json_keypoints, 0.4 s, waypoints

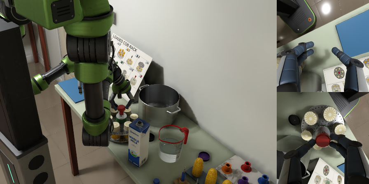R 385 -37 1023, -1 0 -100, -71 71 0, 36, tips 0 -28 145, 12 27 147, -12 24 146. L 363 241 1004, 0 0 -100, 64 77 0, 48, tips 0 33 145, 12 -32 146, -12 -32 147. Base. Camera -398 -859 1902, 61 55 -57, 69 -72 3
{"right": {"points": [386.0, -36.7, 1142.9, 404.6, -57.1, 1022.7, 364.8, -17.2, 1023.0], "thumb": [0.0, -27.8, 144.8], "index": [11.5, 27.2, 146.8], "middle": [-11.5, 24.2, 146.2]}, "left": {"points": [363.1, 241.4, 1124.0, 385.0, 267.2, 1004.0, 341.5, 215.4, 1004.0], "thumb": [0.0, 32.9, 145.4], "index": [11.5, -31.6, 146.3], "middle": [-11.5, -32.2, 146.8]}, "base": [0.0, 0.0, 0.000]}

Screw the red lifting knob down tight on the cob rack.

{"right": {"points": [385.1, -36.7, 1143.6, 411.5, -36.2, 1023.4, 356.7, -37.7, 1023.8], "thumb": [0.0, -25.7, 145.8], "index": [11.5, 24.6, 146.8], "middle": [-11.5, 22.5, 147.2]}, "left": {"points": [363.0, 241.1, 1124.1, 385.0, 267.0, 1004.2, 341.3, 215.2, 1004.1], "thumb": [0.0, 33.1, 145.4], "index": [11.5, -31.1, 146.3], "middle": [-11.5, -32.0, 146.9]}, "base": [0.0, 0.2, 0.000]}
